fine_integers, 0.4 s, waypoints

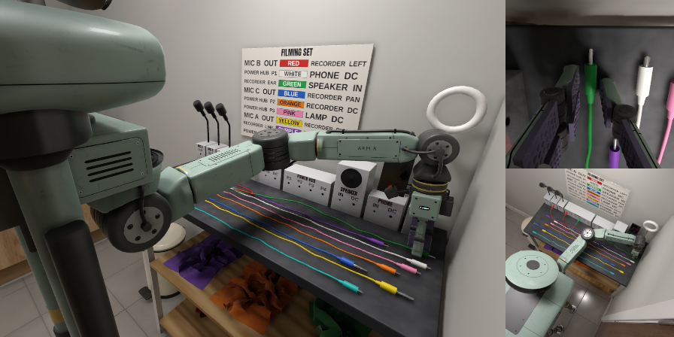R 691 -430 870, 0 -11 -99, -100 -1 0, 19. Base. Camera 59 -414 1252, 73 58 -37, 63 -78 3
69126,-43010,87024,21821,-21501,1207,1910,0,0,0

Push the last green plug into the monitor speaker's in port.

69094,-42999,86919,21805,-21490,1188,0,6,0,-1
